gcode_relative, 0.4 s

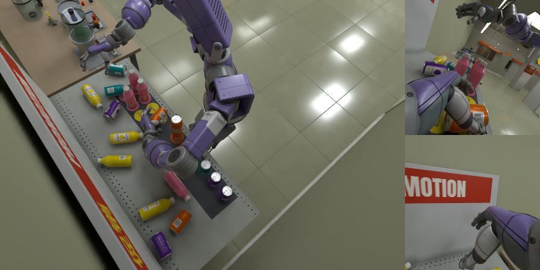R 541 -115 305, 34 54 -77, 93 -11 34, 77, tips 15 1 125, 21 93 125, 4 93 126, -12 93 122. L 308 28 78, -59 -66 -47, -70 70 -11, 78, tips 15 0 124, 21 -94 126, 4 -94 125, -12 -94 122. Base. Camera 290 693 1214, -15 -40 -90, -97 22 7

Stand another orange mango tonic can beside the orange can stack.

T2 G91 G1 X2.2 Y-1.7 Z-32.6 A0.6 B0.8 C-0.4 S54.0
T2 M100 (thumb) 0.1 -13.3 0.1
T2 M100 (index) 0.0 12.4 0.0
T2 M100 (middle) 0.0 13.2 0.0
T2 M100 (ring) 0.0 12.1 0.1
